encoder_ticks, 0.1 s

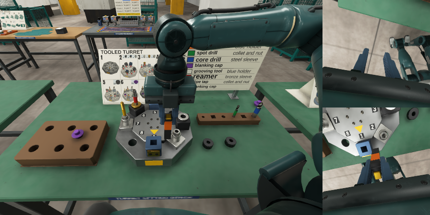R joints 119 45 -101 123 112 -87 97, 351 -149 236, 0 0 -100, -36 -93 0, 20. L joints 116 82 -102 119 -80 100 18, 353 367 215, 0 1 -100, -35 -94 0, 36. Torso joints 388. Base. Head -22 40. Camera 108 -32 505, 71 -28 -64, -37 -93 0
3396,2560,897,3446,3320,1054,3147,20,3372,2976,882,3406,1136,3189,2251,36,388,0,0,2048,1799,2505

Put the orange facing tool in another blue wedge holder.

3375,2473,907,3380,3319,1071,3168,0,3373,2976,883,3406,1137,3190,2252,36,388,0,0,2048,1800,2505
